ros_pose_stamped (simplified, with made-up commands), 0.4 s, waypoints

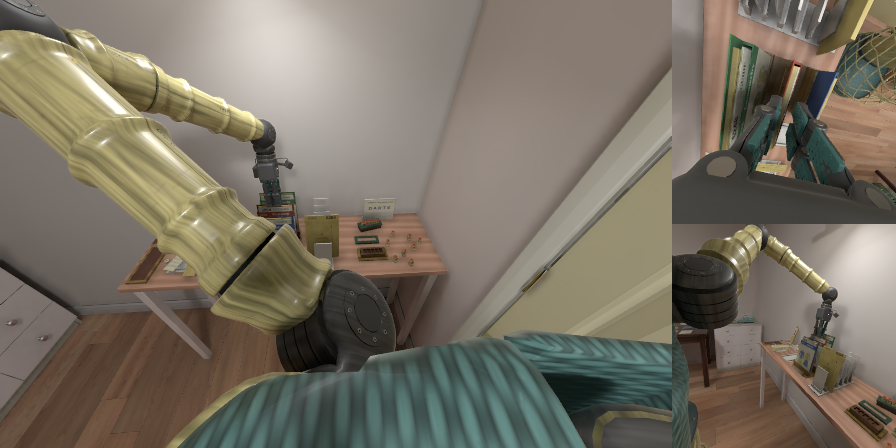R 346 -743 237, -3 16 -99, -15 97 17, 18. Head -85 41. Camera 58 -85 715, 7 -75 -66, -100 -9 0
pose: {position: {x: 0.3460, y: -0.7425, z: 0.2369}, orientation: {x: 0.078, y: -0.993, z: -0.083, w: 0.010}}
gripper: {position: 0.0180}
head: {pan: -1.482, tilt: 0.716}

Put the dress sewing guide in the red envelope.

pose: {position: {x: 0.3314, y: -0.7420, z: 0.2767}, orientation: {x: 0.078, y: -0.993, z: -0.082, w: 0.010}}
gripper: {position: 0.0556}
head: {pan: -1.479, tilt: 0.716}
